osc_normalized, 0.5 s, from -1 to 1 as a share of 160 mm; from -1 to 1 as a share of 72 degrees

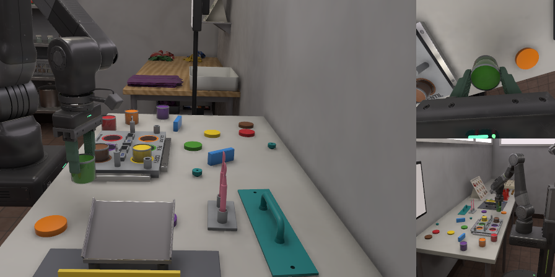R 330 -259 958, 0 0 -100, -26 -97 0, 51. Base. Camera 558 -970 1268, 6 94 -33, 100 -5 4

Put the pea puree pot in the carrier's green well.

[0.180, 0.522, 0.333, 0.000, 0.000, 0.000, 0.11, 0.000, 0.000, 0.000]
